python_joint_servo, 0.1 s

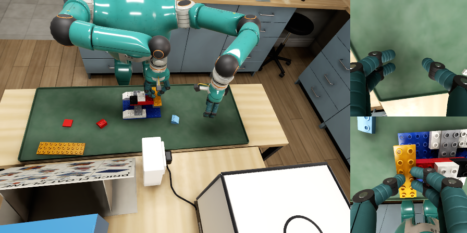R joints 138 35 -84 84 -68 89 -12, 479 59 93, -1 0 -100, 0 -100 0, 7, tips 0 -14 145, 12 11 146, -12 11 147. L joints 128 74 -85 87 -74 94 -153, 566 264 92, 0 0 -100, -97 25 0, 40, tips 0 29 145, 12 -28 146, -12 -28 147. Torso joints 358. Base. Camera 1027 -29 778, -52 18 -83, 15 98 12
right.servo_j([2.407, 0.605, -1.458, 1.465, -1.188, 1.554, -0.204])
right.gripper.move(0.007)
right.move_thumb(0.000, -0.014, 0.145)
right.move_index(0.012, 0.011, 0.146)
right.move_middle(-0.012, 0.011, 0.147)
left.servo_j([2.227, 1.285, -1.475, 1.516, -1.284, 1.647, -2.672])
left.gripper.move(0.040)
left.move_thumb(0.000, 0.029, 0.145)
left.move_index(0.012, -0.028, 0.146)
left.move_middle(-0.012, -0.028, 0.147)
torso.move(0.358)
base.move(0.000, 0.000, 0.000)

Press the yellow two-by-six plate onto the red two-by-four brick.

right.servo_j([2.406, 0.599, -1.464, 1.459, -1.195, 1.554, -0.206])
right.gripper.move(0.000)
right.move_thumb(0.000, -0.001, 0.140)
right.move_index(0.012, 0.002, 0.142)
right.move_middle(-0.012, 0.001, 0.143)
left.servo_j([2.227, 1.285, -1.474, 1.517, -1.284, 1.648, -2.680])
left.move_thumb(0.000, 0.029, 0.146)
